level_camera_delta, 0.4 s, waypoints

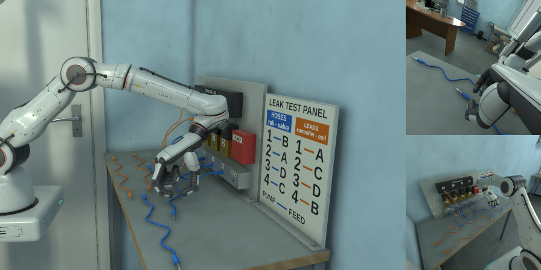R -67 392 955, 7 97 -23, -95 -1 -31, 9, tips 25 44 155, 25 89 156, 9 61 106, -14 57 94, -30 55 85. Base. Camera 436, 0 21 98, 100 -2 0

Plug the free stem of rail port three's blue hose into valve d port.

R493546480500503499499t500500500i500500501m500500500r500500500l500500500 B500500500
